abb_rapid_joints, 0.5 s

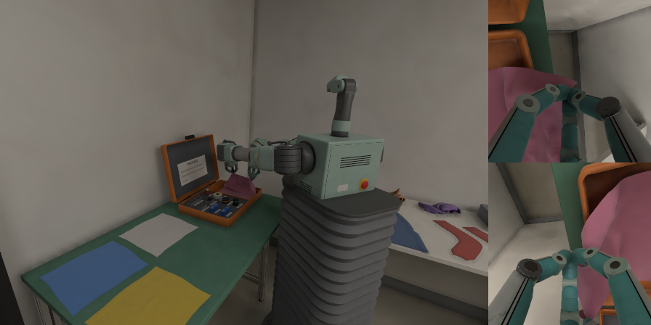R joints 82 -5 -90 47 -136 93 118, 653 46 105, 24 -1 -97, 3 100 0, 0, tips 0 -5 148, 9 7 147, -6 4 148. L joints 82 22 -90 50 -106 57 -14, 763 149 130, 47 -31 -83, 76 -33 56, 0, tips 0 4 147, 8 -3 148, -7 -4 149. Torso joints 435. Base. Camera -601 677 622, 87 -39 -28, -40 -92 4
T_ROB_R: MoveAbsJ [82.4,-5.3,-89.6,46.8,-135.6,92.8,118.0], vmax, fine, tool0;
T_ROB_R: g_MoveTo 0.0;
T_ROB_R: Set_thumb [0.0,-5.0,147.8];
T_ROB_R: Set_index [8.7,6.6,147.3];
T_ROB_R: Set_middle [-6.0,3.6,147.7];
T_ROB_L: MoveAbsJ [82.3,21.6,-89.7,49.5,-105.7,57.3,-13.8], vmax, fine, tool0;
T_ROB_L: g_MoveTo 0.0;
T_ROB_L: Set_thumb [0.0,3.5,147.4];
T_ROB_L: Set_index [8.2,-3.0,148.0];
T_ROB_L: Set_middle [-7.0,-4.2,148.7];
Set_torso [435.4];
Set_base [0.0,0.0,0.0];

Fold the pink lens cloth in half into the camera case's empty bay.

T_ROB_R: MoveAbsJ [81.9,-5.2,-89.6,46.6,-135.8,92.3,118.1], vmax, fine, tool0;
T_ROB_R: g_MoveTo 2.9;
T_ROB_R: Set_thumb [0.0,8.9,140.2];
T_ROB_R: Set_index [-7.2,-3.8,137.5];
T_ROB_R: Set_middle [9.9,-5.5,136.9];
T_ROB_L: MoveAbsJ [81.3,21.0,-89.5,48.4,-105.5,56.5,-14.4], vmax, fine, tool0;
T_ROB_L: g_MoveTo 6.5;
T_ROB_L: Set_thumb [0.0,-9.5,140.2];
T_ROB_L: Set_index [-9.6,5.2,137.1];
T_ROB_L: Set_middle [11.5,6.7,137.0];
